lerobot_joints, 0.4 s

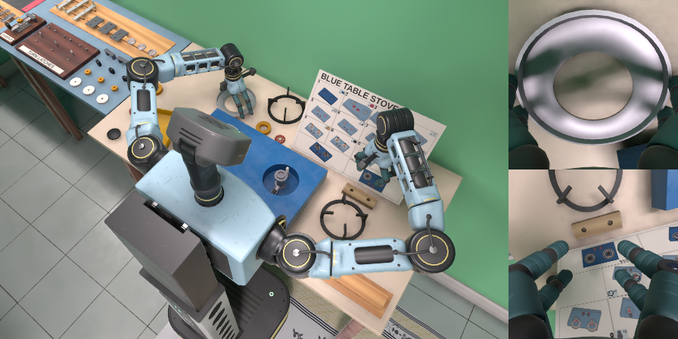R joints 105 60 -88 107 102 -103 -27, 443 -258 166, -1 0 -100, 25 97 0, 50, tips 19 -33 131, 19 33 131, -19 33 131, -19 -33 131. L joints 101 53 -112 84 -82 77 -84, 531 325 10, 0 0 -100, -38 -92 0, 112, tips 18 81 122, 19 -81 121, -19 -81 121, -19 81 122. Torso joints 581. Base. Camera -208 -353 1120, 41 34 -85, 60 -80 -3
{"right_j1.pos": 105.3, "right_j2.pos": 60.2, "right_j3.pos": -87.7, "right_j4.pos": 107.0, "right_j5.pos": 102.2, "right_j6.pos": -102.7, "right_j7.pos": -27.4, "right_grip.pos": 45, "right_thumb_x.pos": 18.8, "right_thumb_y.pos": -33.1, "right_thumb_z.pos": 130.9, "right_index_x.pos": 18.6, "right_index_y.pos": 33.0, "right_index_z.pos": 130.8, "right_middle_x.pos": -18.6, "right_middle_y.pos": 33.0, "right_middle_z.pos": 131.1, "right_ring_x.pos": -18.6, "right_ring_y.pos": -32.7, "right_ring_z.pos": 131.1, "left_j1.pos": 100.7, "left_j2.pos": 53.4, "left_j3.pos": -112.4, "left_j4.pos": 83.7, "left_j5.pos": -82.1, "left_j6.pos": 76.9, "left_j7.pos": -84.3, "left_grip.pos": 100, "left_thumb_x.pos": 18.2, "left_thumb_y.pos": 80.8, "left_thumb_z.pos": 121.6, "left_index_x.pos": 18.6, "left_index_y.pos": -81.1, "left_index_z.pos": 121.4, "left_middle_x.pos": -18.6, "left_middle_y.pos": -80.9, "left_middle_z.pos": 121.5, "left_ring_x.pos": -18.6, "left_ring_y.pos": 80.9, "left_ring_z.pos": 121.6, "t1.pos": 581.3, "forward.pos": 0.0, "left.pos": 0.0, "turn_left.pos": 0.0}

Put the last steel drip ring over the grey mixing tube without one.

{"right_j1.pos": 105.3, "right_j2.pos": 60.3, "right_j3.pos": -87.7, "right_j4.pos": 107.0, "right_j5.pos": 102.2, "right_j6.pos": -102.7, "right_j7.pos": -27.4, "right_grip.pos": 44, "right_thumb_x.pos": 18.8, "right_thumb_y.pos": -33.4, "right_thumb_z.pos": 131.1, "right_index_x.pos": 18.6, "right_index_y.pos": 32.7, "right_index_z.pos": 130.8, "right_middle_x.pos": -18.6, "right_middle_y.pos": 32.9, "right_middle_z.pos": 131.2, "right_ring_x.pos": -18.6, "right_ring_y.pos": -33.2, "right_ring_z.pos": 131.1, "left_j1.pos": 102.7, "left_j2.pos": 53.9, "left_j3.pos": -111.6, "left_j4.pos": 84.4, "left_j5.pos": -81.5, "left_j6.pos": 79.5, "left_j7.pos": -84.1, "left_grip.pos": 100, "left_thumb_x.pos": 18.2, "left_thumb_y.pos": 70.3, "left_thumb_z.pos": 126.6, "left_index_x.pos": 18.6, "left_index_y.pos": -65.3, "left_index_z.pos": 129.3, "left_middle_x.pos": -18.6, "left_middle_y.pos": -64.0, "left_middle_z.pos": 129.4, "left_ring_x.pos": -18.6, "left_ring_y.pos": 65.1, "left_ring_z.pos": 129.4, "t1.pos": 581.2, "forward.pos": 0.0, "left.pos": 0.2, "turn_left.pos": 0.0}
